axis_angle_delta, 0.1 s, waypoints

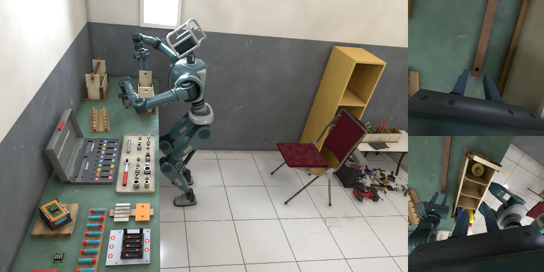R 334 -206 272, -19 18 -96, -82 -57 6, 31. L 449 -75 39, 1 -26 -97, -100 -3 0, 34. Base. Camera 303 1942 1143, -18 -81 -56, -98 15 11

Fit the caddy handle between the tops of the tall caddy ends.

right position: 0.0 0.0 0.0; rotation: 0.75 0.66 -0.05 0.2
left position: 0.0 -0.3 -2.4; rotation: -0.23 -0.88 -0.41 0.1
base: 0.0 0.0 0.0
